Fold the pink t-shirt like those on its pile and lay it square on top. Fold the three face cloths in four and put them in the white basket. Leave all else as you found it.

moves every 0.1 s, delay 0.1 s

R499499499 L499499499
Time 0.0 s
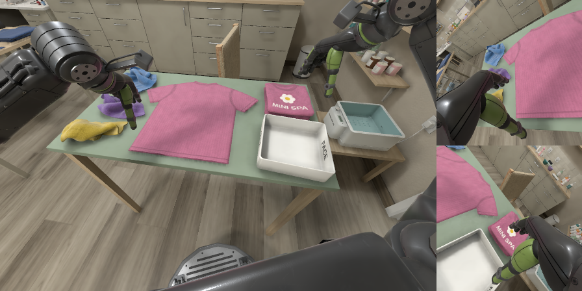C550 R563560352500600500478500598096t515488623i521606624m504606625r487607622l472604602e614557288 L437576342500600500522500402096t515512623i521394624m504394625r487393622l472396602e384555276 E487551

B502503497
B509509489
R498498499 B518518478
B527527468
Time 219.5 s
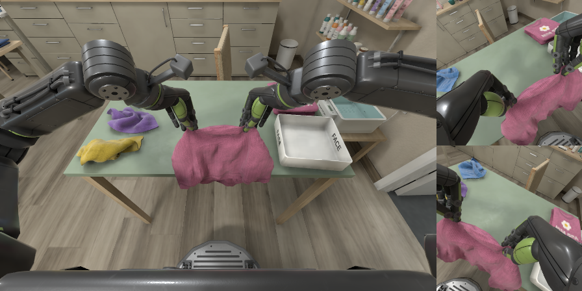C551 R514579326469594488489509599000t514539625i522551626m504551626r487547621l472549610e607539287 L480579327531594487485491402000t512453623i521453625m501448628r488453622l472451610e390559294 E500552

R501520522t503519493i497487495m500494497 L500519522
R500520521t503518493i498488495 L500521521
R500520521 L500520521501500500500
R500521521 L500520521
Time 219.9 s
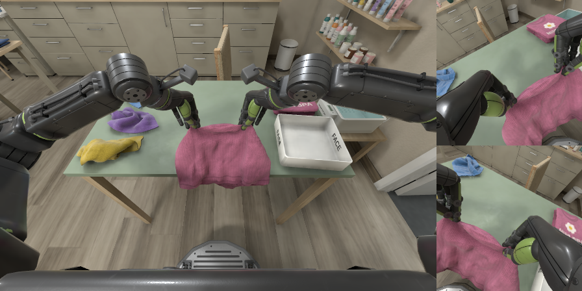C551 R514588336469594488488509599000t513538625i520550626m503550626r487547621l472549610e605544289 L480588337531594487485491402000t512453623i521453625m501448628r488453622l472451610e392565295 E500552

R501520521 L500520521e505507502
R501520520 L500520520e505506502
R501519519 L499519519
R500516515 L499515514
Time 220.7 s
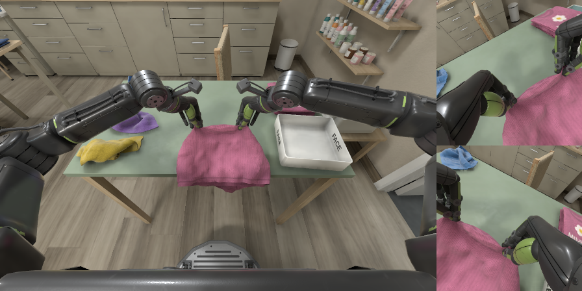C551 R515601350469594488488508599000t513538625i521550625m503550626r487547621l472549610e601552293 L480601350531594487485491402000t512453623i521453625m501448628r488453622l472451610e395571295 E500552

hold
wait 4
R501504504 L500504505
R501510510e495501504 L500510511
R501516515 L501516515
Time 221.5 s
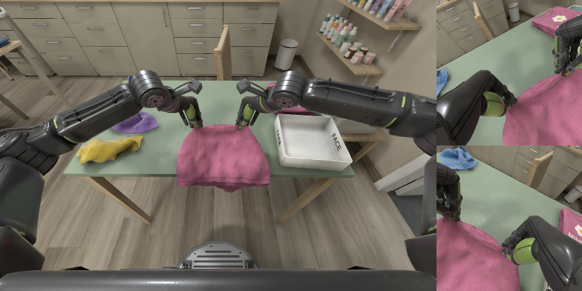C551 R515602351469594489489508599000t513538625i521550625m503550626r487547621l472549610e601552294 L480602351531594487485492401000t512453623i521453625m501448628r488453622l472451610e396571296 E500552

R501518518 L501518517
R500519517 L500519517
R501519517 L500520517
R500519517 L500520517
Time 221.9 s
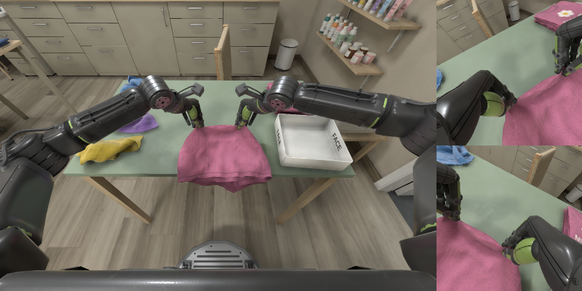C551 R515610358469594488488509599000t513538625i521550625m503550626r487547621l472549610e597555296 L480610359531594487485491402000t512453623i521453625m501448628r488453622l472451610e399574297 E500552

R501520517 L500519517
R500517514 L500517515
R501513511 L500513511
R500507505 L500506505
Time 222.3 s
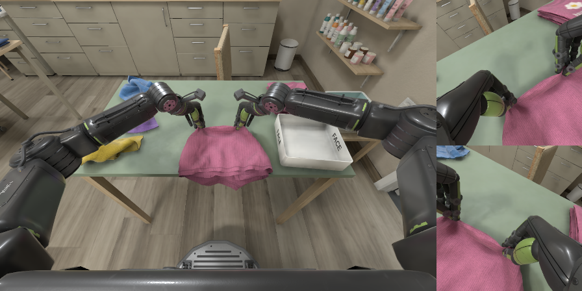C551 R515618365468594488488509599000t513538625i521550625m503550626r487547621l472549610e593560298 L480618365531594487485491402000t512453623i521453625m501448628r488453622l472451610e403577298 E500552

hold
R500498499
hold
hold
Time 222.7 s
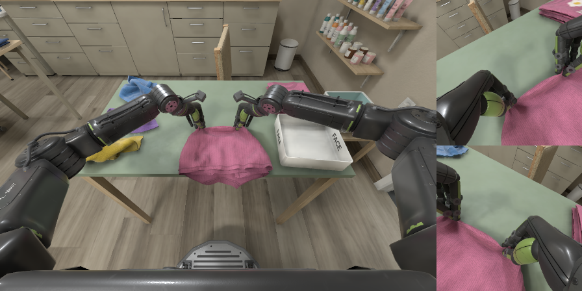C551 R515621367468594488489508599000t513538625i521550625m503550626r487547621l472549610e592561299 L480620368531594487485492402000t512453623i521453625m501448628r488453622l472451610e404578298 E500552

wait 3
Rt503519494 Lm504513493
Rt503515495i499493497m501498498r500502501l500502500 Lt506478489i498513494m504511494r499497500l500498500
Rt502505498i500504501m501504500r500508501l500507500 Lt504495497i499500499m503501496r500495500l499493500
Rt502497499i500509500m501509500r500513501l501509500 Lt503511501i500490501m502493498r500487500l499485501
Rt502495499i500506499m500509500r500509500l500510500 Lt502515502i500489500m501490499l500490500
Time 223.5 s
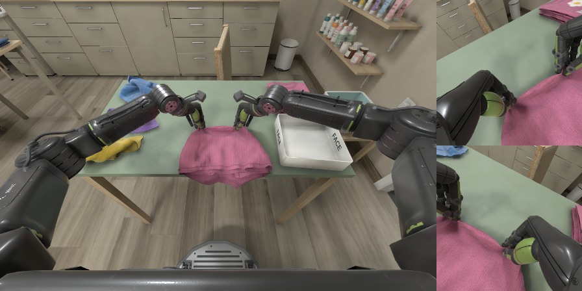C551 R515621367468594488489508599000t513538625i521550625m503551625r487548622l472550609e592561299 L480621368531594487485492402000t513453623i521452625m502448628r487452622l472450610e404578298 E500552

Ri500511500m500508500r500507499l500505500 Lt502517503i500490500m502493498l501494499
Ri500508499m500503500l500505500 Lt501509501i500494500m501497499r500496500l501498499
Ri500504500 L500499499t500502500
Rt500496501i500503500m500503500r500505500l500506500 Lt500502500i500497500m500498500r500495500l500495500
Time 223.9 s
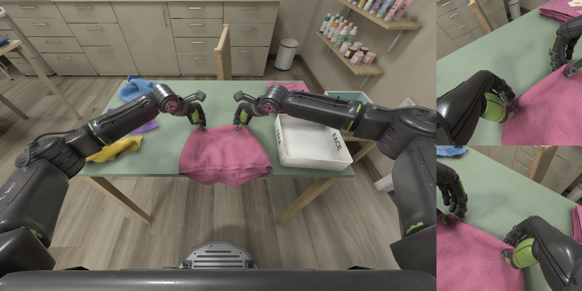C551 R515621367468594488489508599013t515533624i521561626m504561625r487560621l472561609e592561299 L480621368531594487485492402015t515468625i521439626m504438625r488440622l472438609e404578298 E500552

Rt500494501i500505501m500506500r500507500l500507500 Lt500505500i500494500m500495500r500493500l500493500
Li500495500
Rt500497500i500503500 Lr500497500
hold
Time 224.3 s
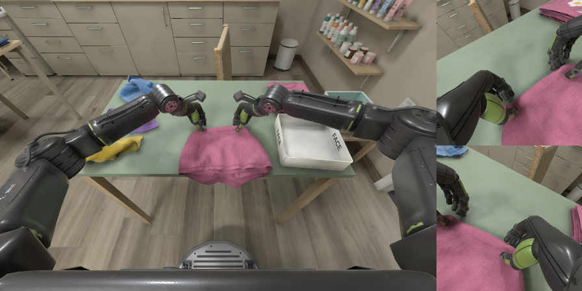C551 R515621367468594488489508599023t515528625i521566626m504566625r487566621l472568610e592561299 L480621368531594487485492402023t515472624i521434625m504435625r488433622l472432609e404578298 E500552

hold
Rt500498500i500502500m500502500r500502500l500503500 Lt500502500i500498500m500497500r500498500l500498500
hold
Rt500498500l500502500
hold
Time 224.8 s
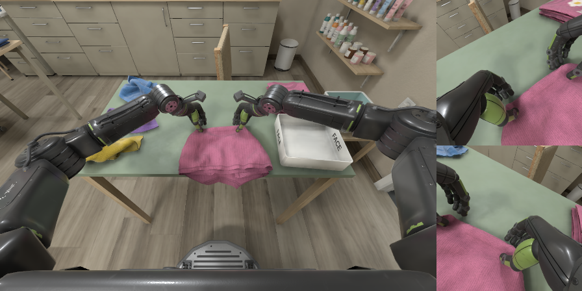C551 R515621367468594488489508599028t515526625i521569626m504569625r487569621l472571609e592561299 L480621368531594487485492402028t515475624i521432625m504431625r488431622l472429609e404578298 E500552

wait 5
R500492499501501499500t500499500 L499492499501500501500t500501500i500499500r500499500l500499500
R501484498501501498500t500498500i500502500m500502500r500502500l500501500 L498485499t500502500i500498500m500499500r500498500l500498500e498489503
R502475498502500498500 L497475498502500502500e496485503
R503470497502500497500t500498500i500502500m500502500r500502500l500503500 L496470497502499503500t500503500i500498500m500498500r500498500l500498500
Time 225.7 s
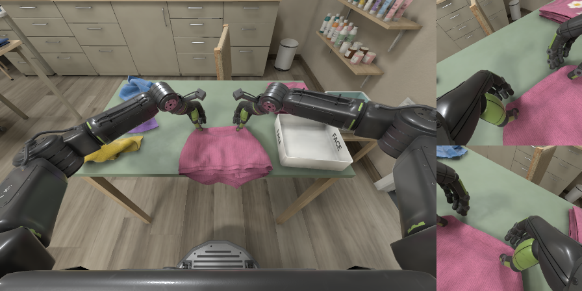C551 R516618367470595489490508599029t515524625i521569626m504569625r487570621l472572609e592559299 L480618368530595488485492401030t515475624i521431625m504431625r488430622l472428609e404576299 E500552

R504472495502501496500l500502500 L496471496502499504500t500502500
R504478493502501496500i500501500m500501500e503485499 L496478495502499504500
R505486492502502496500 L495486492502499504500
R507492490501502496500t500499500r500501500 L494492490502499504500i500499500m500499500l500499500
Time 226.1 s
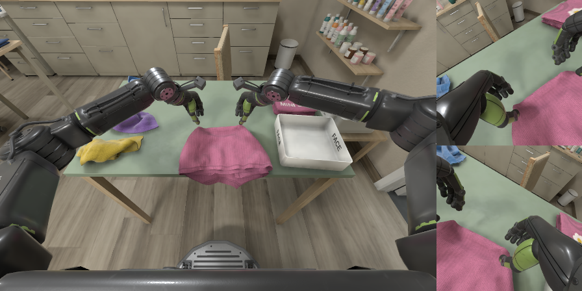C551 R517608366474596492491505599033t515523624i521571626m504571625r487571621l472574609e594553298 L478608367526596491486494401034t515478624i521429625m504429625r488428622l472427609e402571300 E500552

R508495486501502496500 L494495486501498503500
R508495482501502496500 L494496482501498503500
R509496478501502496500 L494497477501498504500
R510496475501502496500i500501500m500501500l500501500 L493497474501498504500t500501500r500499500
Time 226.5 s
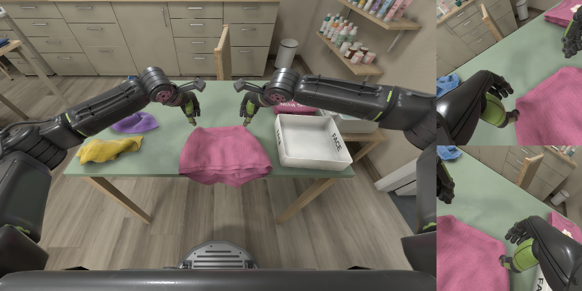C551 R521604360480598495494504600034t515522624i521571626m504572626r487572621l472574609e598550296 L475604361520598494490497401035t515478624i521428626m504428625r488428622l472426609e399569298 E500552

R510497471501502496500 L493497471501498504500
R511497468501501497500e514496488 L494497467501499504500
R512498465500501497500e514494487 L493497463501499504500
R513498463500502496500t500499500r500501500 L493498460501498504500m500499500l500499500
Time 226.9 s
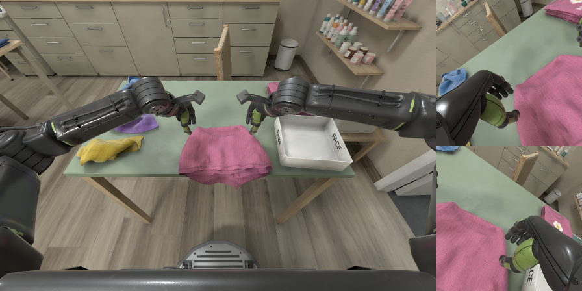C551 R525604350485599498497502600035t515522624i521572626m504572626r487572621l472575609e604549291 L472604351515599497492498400036t515478624i521428626m504428625r488427622l472426609e394569294 E500552

R513498459501502496500 L493499457500498504500
R514497458501502496500 L493498456500498503500e489497492
R514499458500502496500 L493499455500498503500
R513499460500502497500l500501500 L493499458500499503500t500501500i500499500r500499500
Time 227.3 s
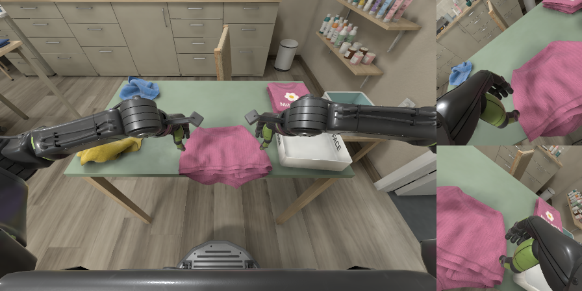C551 R532603331491600500501500600036t514521624i521572626m504573626r487573621l472575609e610548284 L468603331510600499496500400036t515479624i521428626m504427625r488427622l472425609e388569291 E500552

R510499468500501498500e509497488 L495499467500499503500
R507499478500500498500 L497500477500499502500
R504499489 L498500488
R501500496 L499500496
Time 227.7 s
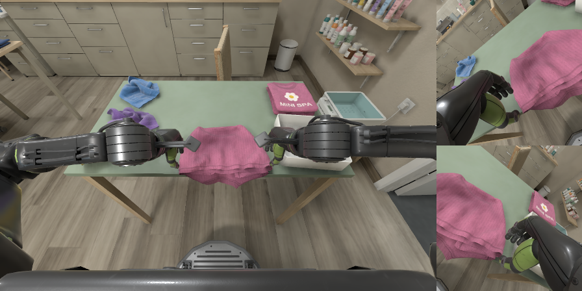C551 R536603318494600501502499600036t514521624i521572626m504573626r487573621l472575610e615548279 L466603317506600501498501400038t515479624i521427626m504427625r488426622l472425609e387569289 E500552

L500499499
hold
R500499500
R500501503500498499500 L501502503500500501500
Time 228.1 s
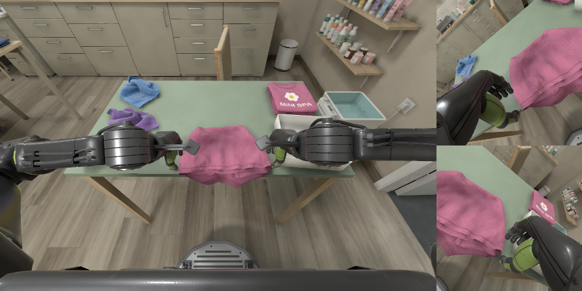C551 R537603317495600501502500600036t514521624i521572626m504573626r487573621l472575609e615548278 L466603316506600500498500400038t515479624i521427626m504427625r488426622l472425609e386569289 E500552

R501504507500496498500l500499500 L502507508t500499500i500501500r500501500
R501509511500493497500 L503511512500500502500m500501500
R501512513500492496500t501500500m500499500r500499500 L504514513m499500500l500501500
R501514512501491496500 L503516512500500502500m500501500
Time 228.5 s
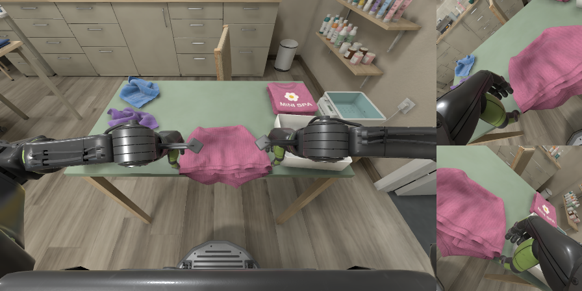C551 R537605320498600500496500600036t514521624i521572626m504573626r487573621l472575609e615549279 L466606320504600500498500400037t515479624i521428626m504427625r488427622l472425609e388570290 E500552

R501515510501491496500t500501500i500499500 L502516510500500502500i500501500r500501500
R500516507501491496500t500501500 L502516507501500502500t500495500i500503500m500501500
R500517504501491496500 L501517505501500502500t500501500i500501500m500499500
R500519502500494497500 L500518502t500500501m500501500e501505499
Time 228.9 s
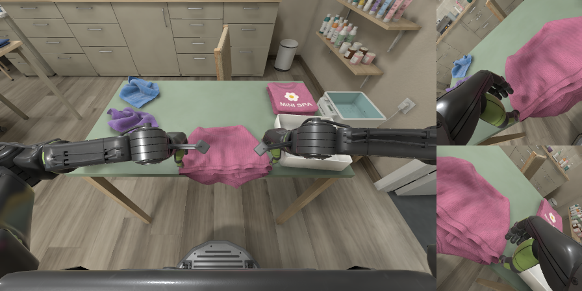C551 R538612325504600501483500598035t515522624i521572626m504572626r487572621l472575610e614551280 L467614324501600500498500400035t515478624i521429626m504428625r488428622l472426609e390574291 E500552

R500520501500497499500 L500518500500500501500t500502500i500499500
R500519500 L499516500m500501500
R500515499e498504502 L500512499
R499508499e497501503 L499506499
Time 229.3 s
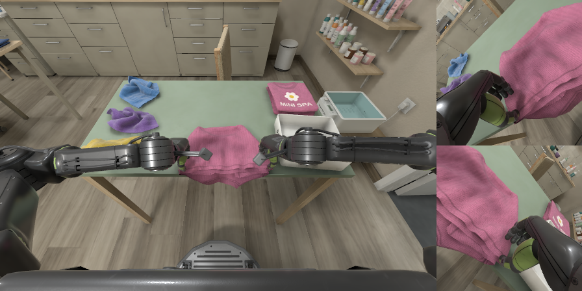C551 R538620326507600501477500597034t515522624i521572626m504572626r487572621l472575610e614555280 L468621325499600500498500400034t515478625i521429626m504429625r488428622l472426609e391576290 E500552

hold
L500500499
hold
hold
hold
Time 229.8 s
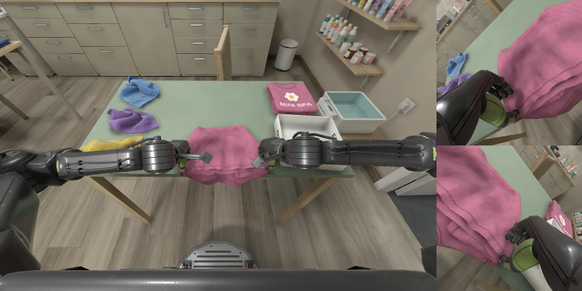C551 R538624326506600501477500597034t515522624i521571626m504572626r487572621l472575610e613556281 L468624325499600500498500400034t515478624i521429625m504429625r488428622l472426609e391577290 E500552

R500499499
R500500499 Li499499500
R500501499 L500500499
R500501499 L500501499
R500501499
R500501499
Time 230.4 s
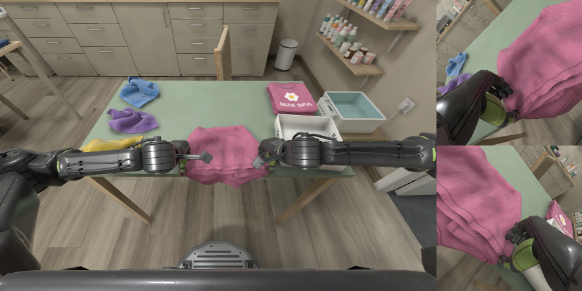C551 R538624326506600501477500597034t515522624i521571626m504572626r487572621l472575610e613556281 L468624325499600500498500400035t515478624i520428625m504429625r488428622l472426609e391578290 E500552

R500501499
L499500499i501500499
hold
R500500499i500500499 L500500499i501499500
hold
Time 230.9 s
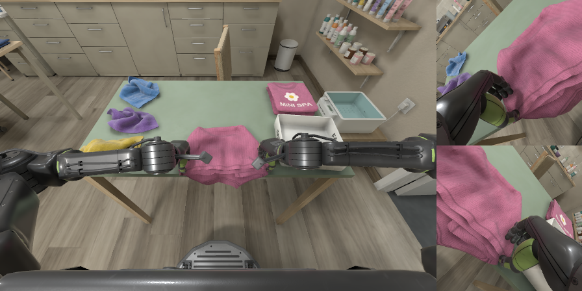C551 R538625326506600501477500597034t515522624i521571625m504572626r487572621l472575610e613556281 L468624325499600500498500400035t515478624i521428625m504429625r488428622l472426609e391578290 E500552

Lt500497500r500505500l500505500
Lt501493499i500502500m500502500
Rt500504499m500499499r500494500l500494500 L500500500t501486497i499506499m500504499
R500500500t501512498i500496500m500496499 Lt502479494i499511498m500507498r500502500l501502500
R499501501t502522494i500490498m500494498 L500500500t502475491i499514497m500508498r500502500l501502500
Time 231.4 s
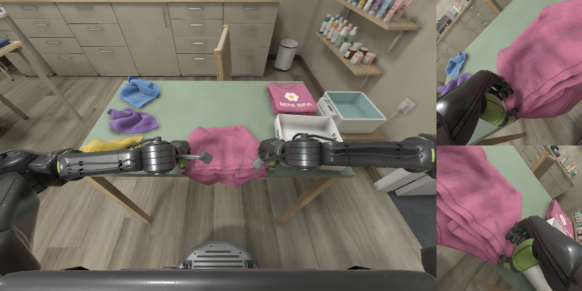C551 R538625326506600501477500597033t515523624i521572625m504571625r487571621l472574610e613556281 L468624325499600500498500400027t515472623i521430625m504430625r488433622l472430609e391578290 E500552

Rt503530489i499484496m500491497 L499500501t502482493i500511497m500507498r500503500l500503500
R499500500t503525490i499485496m500491498r500498500l500497500 L499500501t501487495i500509497m500507499r500504500l500505500
R500500500m500493499r500496500l500496500 L499500500t501494499i500507499m500504500r500504500
R500500501t501512495i500490497m500494499l500496500 L500500500t501492498i500508498m500504500r500504500l500504500
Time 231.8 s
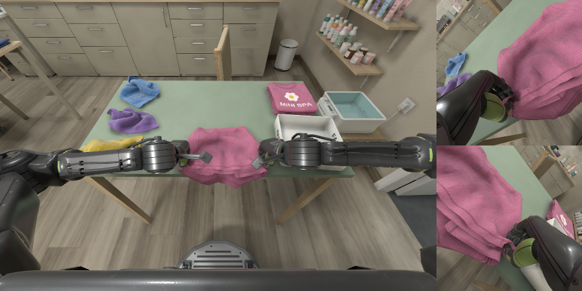C551 R538625326506600501477500597002t517546618i521562623m504564623r487567621l472569610e613557281 L468625326499600500498500400000t517454618i521439623m504438623r488435622l472433609e391578289 E500552

R500500501i500489497m501494499r500496500l501496500 L500501501t501493498i500509498m500504500r500504500l500503500
R499500501t502514494i500487497m501493499r500496500l501496500 Lt501492497i500510497m500505499r500504500l500504500
R499501501 L500500501t500493497i499509497
Rt502516493i500486496m500493498r500497500l500497500 L500500501t501488495i499512496m501505498r500503500l500503500
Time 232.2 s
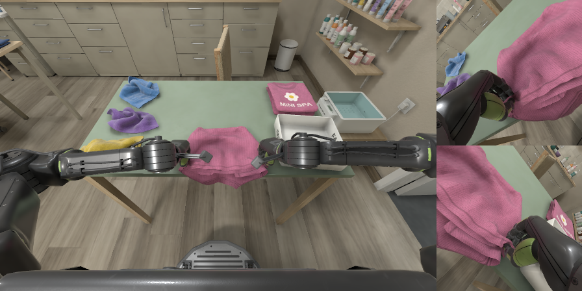C551 R538625327506600501477500597000t517546619i521561624m504561624r487561621l473563610e612557282 L468625327499600500498500400000t517454619i521439624m504441624r488440622l472438609e391578290 E500552

R500501500t501518492i499485495m500492497r500497500l500497500 L499501501
R500501501t501519491m500492497 L499501501t502484492i500514495m501506498
R499501501r500498500 L499501501t502483492i500515495r500501500l500501500
R499500501t502519490i500484494m500491497r500498500l500498500 L500501501t502482491i499516494m500507498
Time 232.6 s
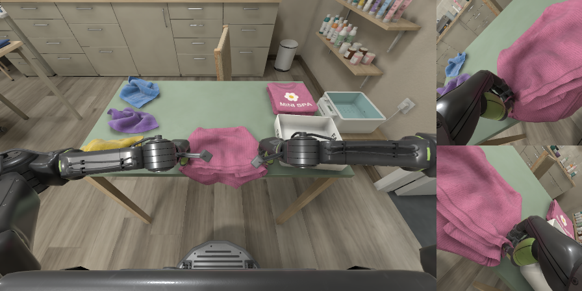C551 R538625328506600502477500597000t517546620i520561625m504560624r487558621l473559610e612557282 L468625327499600500498500400000t517453619i521439624m504442624r488443622l472441609e391578290 E500552

R500501501i500483494 L500500502r500501500l500501500
R500501501t502520490 Lt502481491i499517494m500507498r500502500l500502500
Rr500499500 Lt502481490m500507497
Rm501491496l500499500
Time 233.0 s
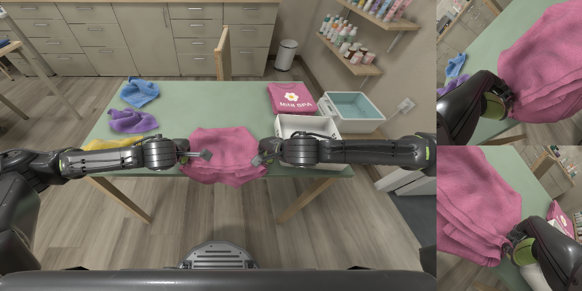C551 R538625328506600502477500597000t517545620i520561625m504559625r487556621l473558610e612557282 L468625328499600500498500400000t517453620i521439625m504443624r488445622l472443609e391578290 E500552

Ri500482493r500499500 Lt502480490i499518493m500508497r500502500l500502500
Rt502521489
Lm501507497
Lt501479489i498519493m501507497r500501500
R499501500
hold
Li500520492r500501500l500501500
R499497500 L499498500
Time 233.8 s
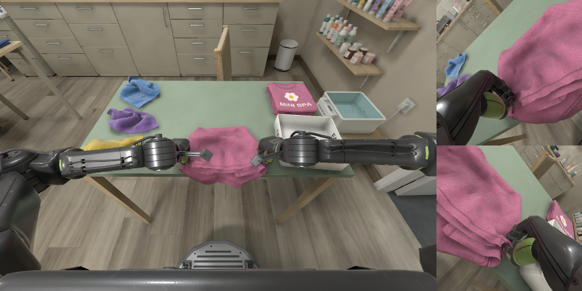C551 R537625328506600502477500597000t517545620i521561625m504559625r487555621l473557610e612557282 L468625328499600500498500400000t517453621i520440626m504445624r488448622l472445609e391578290 E500552

R499491501 L500492501m501508496
R499486503500500499500 L500487502500500499500
R499483503 L501484503
R498483502500499500500 L500483502t501478488
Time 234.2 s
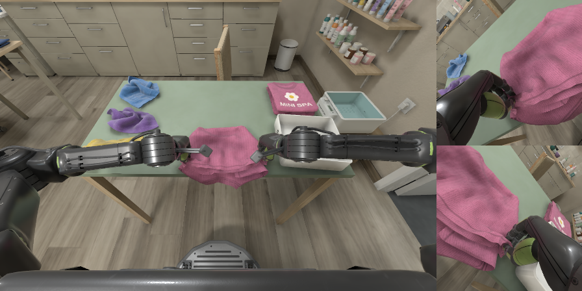C551 R537622329507600501477500597000t517546620i521561625m504559625r487555621l473557610e612555282 L468622328500600500498500400000t518453621i523440626m504446624r488448622l472446609e391577290 E500552

R499483502 L501483502
R499487501 L500487502
L500493501
hold
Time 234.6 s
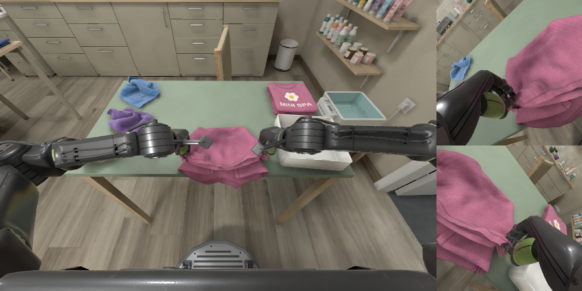C551 R537616330507600501476500597000t517546620i521561625m504559625r487555621l473557610e612552282 L468615330500600500498500400000t518452621i523440626m504446624r488448622l472446609e392574292 E500552

R500499500
hold
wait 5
R499491502500501500500 L499492502
R499482505500503501500 L498483506
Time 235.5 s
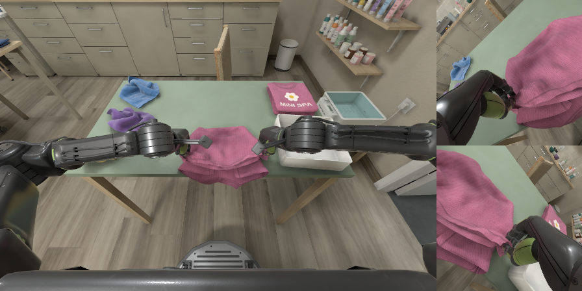C551 R537616330507600501476500597000t517546620i521561625m504559625r487555621l473557610e612552282 L468615330500600500498500400000t518452621i523440626m504446624r488448622l472446609e392574292 E500552

R499475509500504501500 L497476511
R499471513500504501500e496484504 L497472515
R498471516500504502500 L497472518
R498473517500505502500 L497473519
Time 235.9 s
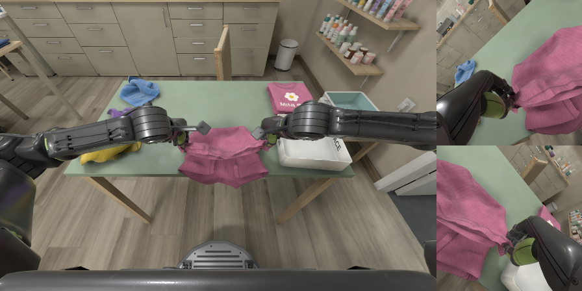C551 R537608333506600501480500598000t517546620i521561625m504559625r487555621l473557610e611547283 L467608334500600500498500400000t518452621i523440626m504446624r488448622l472446609e392569294 E500552

R498475519500505502500 L497475521e504484507
R498476521500504502500m500490496 L497476522
R498477524500504501500 L497478524
R498479525500504501500r500499500l500499500 L498480525
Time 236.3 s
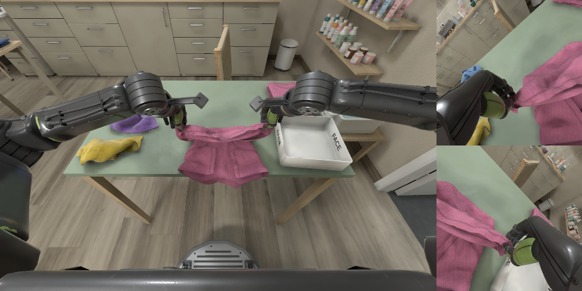C551 R536595343502600500488500599000t517546620i521561625m504559625r487555621l473557610e608543286 L466595344500600500498500400000t518452621i523440626m504446624r488448622l472446609e394562296 E500552

R498484522500504501500 L498484523
R498489517500503501500t502522489e491492507 L498489517
R499493509e495496504 L498493508
Re499499501 L499497501
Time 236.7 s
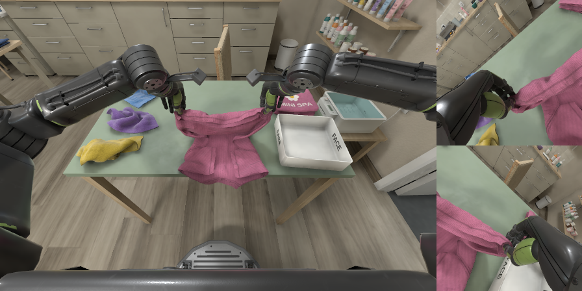C551 R535588353501600500493501600000t517546621i521561625m503558625r487554621l472556610e604539289 L465589354500600500498500400000t518452621i523440626m504446624r488448622l472446609e396559299 E500552

Ri499481493
Rr500499500
Rm502490496l500499500
Ri498480492
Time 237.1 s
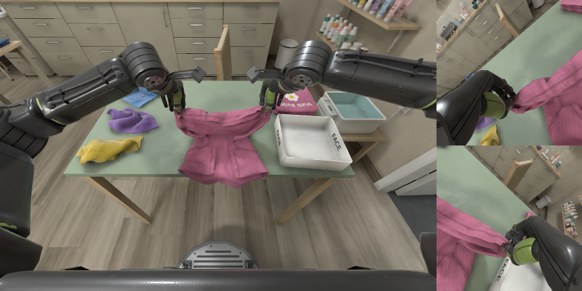C551 R535588354501600500493500600000t518546621i523561626m503559625r487553621l472556610e604539290 L465588354500600500498500400000t518452621i523440626m504446624r488448622l472446609e396559299 E500552

Rt501522488m501489495
B507500500
Rt501523488 B519500500
L500500502 B532500500
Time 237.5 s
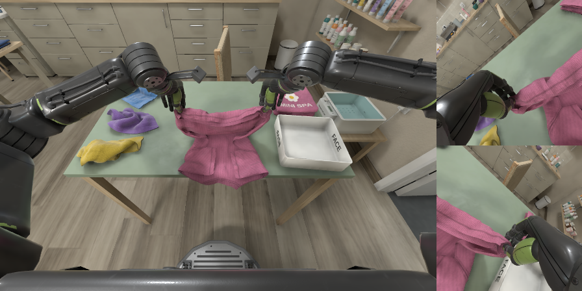C551 R535587354501600500493500600000t518546621i523561626m504558626r487553621l472555610e604539290 L465588355500600500498500400000t518452621i523440626m504446624r488448622l472446609e396559300 E500552

B542500500
B547500500
B547500500
B543500500
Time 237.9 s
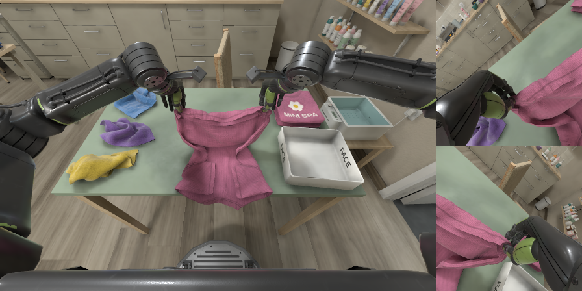C551 R535588354501600500493500600000t518546621i523561626m503558626r487553621l472555610e604539290 L465589355500600500498500400000t518452621i523440626m504446624r488448622l472446609e397559299 E500552

B535500500
B523500499
B509500499
hold
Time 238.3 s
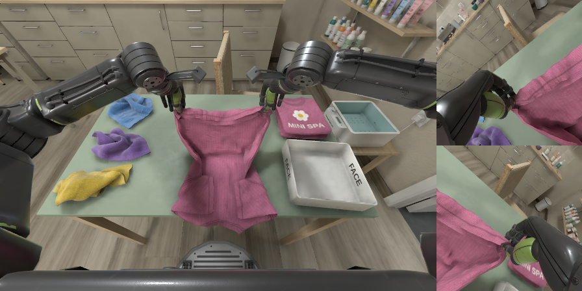C552 R535588352501600499493501600000t518546621i523561626m503558626r487553621l472555610e604539287 L465589353500600500498500400000t518452621i523440626m504446624r488448622l472446609e396559296 E500552

hold
hold
hold
hold
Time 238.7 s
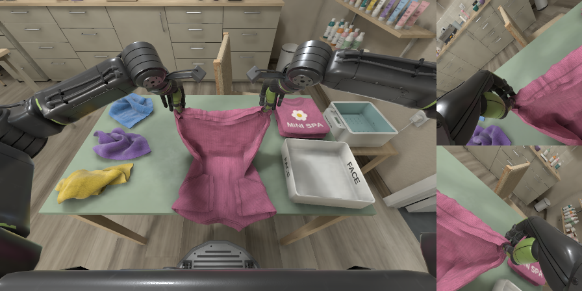C551 R535588354501600500493500600000t518546621i523561626m503558626r487553621l472555610e604539290 L465588355500600500498500400000t518452621i523440626m504446624r488448622l472446609e396559300 E500552

hold
hold
hold
hold
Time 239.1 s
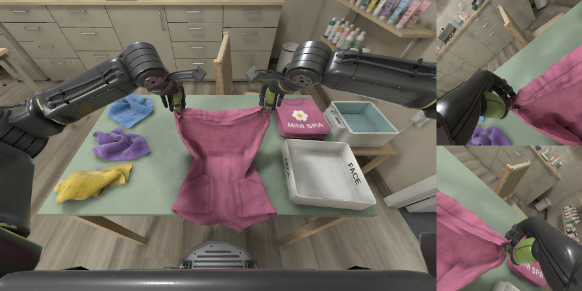C551 R535588353501600500493500600000t518546621i523561626m503558626r487553621l472555610e604539289 L465589354500600500498500400000t518452621i523440626m504446624r488448622l472446609e397559299 E500552

hold
R499503505500501500500 L499503505
R499507511500502500500 L499506512
R499512517500502500500 L499511518
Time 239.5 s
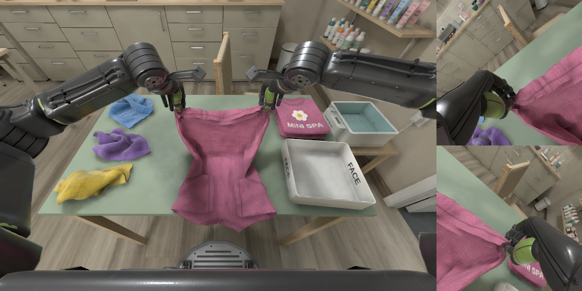C551 R535589355501600500494500600000t518546621i523561626m503558626r487553621l472555610e603539290 L465589356500600500498500400000t518452621i523440626m504446624r488448622l472446609e397559299 E500552

R499515522500503500500 L498514523
R498516523501504500500 L498516524
R498517522501504500500 L498516523
R499518521501503500500 L498516522
